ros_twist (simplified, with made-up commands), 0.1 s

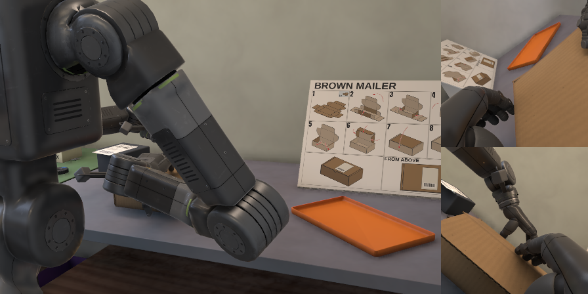R 356 -19 68, 58 18 -79, 76 23 61, 96, tips 15 -13 123, 21 107 124, 4 107 125, -13 107 122, -28 104 102. L 542 -4 49, -1 -35 -94, -13 93 -34, 79, tips 15 0 125, 21 -94 125, 4 -94 125, -13 -95 122, -27 -94 107. Base. Camera -586 -718 427, 85 47 -22, 48 -88 -4

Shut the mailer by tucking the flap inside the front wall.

right_twist: {linear: {x: 0.028, y: 0.006, z: 0.033}, angular: {x: -0.16, y: 0.64, z: -0.01}}
right_gripper: {position: 0.096}
right_thumb: {thumb_x: 0.000, thumb_y: 0.000, thumb_z: 0.000}
right_index: {index_x: 0.000, index_y: 0.000, index_z: 0.000}
right_middle: {middle_x: 0.000, middle_y: 0.000, middle_z: 0.000}
right_ring: {ring_x: 0.000, ring_y: 0.000, ring_z: 0.000}
right_little: {little_x: 0.000, little_y: 0.000, little_z: 0.000}
left_twist: {linear: {x: -0.004, y: -0.001, z: 0.002}, angular: {x: 0.00, y: 0.00, z: 0.00}}
left_gripper: {position: 0.079}
left_thumb: {thumb_x: 0.000, thumb_y: 0.000, thumb_z: 0.000}
left_index: {index_x: 0.000, index_y: 0.000, index_z: 0.000}
left_middle: {middle_x: 0.000, middle_y: 0.000, middle_z: 0.000}
left_ring: {ring_x: 0.000, ring_y: 0.000, ring_z: 0.000}
left_little: {little_x: 0.000, little_y: 0.000, little_z: 0.000}
cmd_vel: {linear: {x: 0.000, y: 0.000}, angular: {z: 0.00}}
